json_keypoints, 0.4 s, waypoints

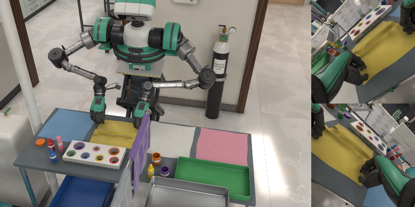R 434 -113 17, 1 3 -100, 100 9 1, 10, tips 16 36 123, 21 60 125, 4 61 125, -13 61 122, -27 63 109. L 431 88 17, 0 -3 -100, -100 9 -1, 16, tips 15 -32 124, 21 -62 125, 4 -62 125, -13 -61 122, -28 -63 109. Base. Camera 1694 427 1115, -79 -15 -59, -19 98 1
{"right": {"points": [433.3, -116.9, 137.4, 419.2, -114.0, 17.3, 448.7, -111.4, 17.6], "thumb": [15.8, 35.8, 123.4], "index": [20.6, 59.7, 124.7], "middle": [4.0, 61.0, 124.8], "ring": [-12.6, 61.2, 121.8], "little": [-27.4, 63.5, 109.4]}, "left": {"points": [430.8, 92.2, 136.7, 413.4, 90.1, 16.7, 448.9, 86.9, 16.9], "thumb": [15.3, -31.8, 124.0], "index": [21.0, -62.4, 125.1], "middle": [4.1, -62.3, 125.2], "ring": [-12.6, -61.1, 121.8], "little": [-27.9, -62.8, 109.4]}, "base": [0.0, 0.0, 0.000]}

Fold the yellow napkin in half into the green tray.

{"right": {"points": [424.9, -117.4, 134.1, 410.2, -114.6, 14.0, 441.1, -111.9, 14.3], "thumb": [14.7, 32.9, 124.6], "index": [20.6, 60.4, 125.7], "middle": [4.0, 60.6, 125.7], "ring": [-12.6, 61.6, 121.8], "little": [-27.3, 63.9, 108.7]}, "left": {"points": [421.6, 92.0, 133.4, 412.0, 89.1, 13.4, 431.9, 87.3, 13.5], "thumb": [16.0, -39.5, 121.5], "index": [21.0, -56.7, 123.6], "middle": [4.1, -59.6, 124.2], "ring": [-12.6, -58.9, 121.8], "little": [-27.9, -60.7, 109.4]}}
